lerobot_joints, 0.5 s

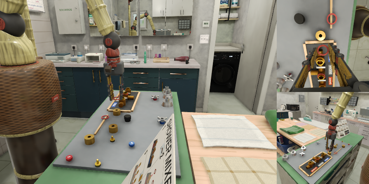R joints -2 24 34 100 8 22 -96, 531 32 982, 0 5 -100, -100 0 0, 36. Torso joints 412. Base. Camera 778 -817 1307, -14 93 -33, 99 14 -2
{"j1.pos": -1.8, "j2.pos": 23.9, "j3.pos": 34.3, "j4.pos": 99.9, "j5.pos": 8.5, "j6.pos": 21.6, "j7.pos": -96.1, "grip.pos": 27, "t1.pos": 411.5, "forward.pos": 0.0, "left.pos": 0.0, "turn_left.pos": 0.0}

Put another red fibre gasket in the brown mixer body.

{"j1.pos": -7.3, "j2.pos": 25.9, "j3.pos": 34.3, "j4.pos": 96.9, "j5.pos": 13.8, "j6.pos": 22.3, "j7.pos": -95.5, "grip.pos": 26, "t1.pos": 411.5, "forward.pos": 0.1, "left.pos": 0.1, "turn_left.pos": 0.0}
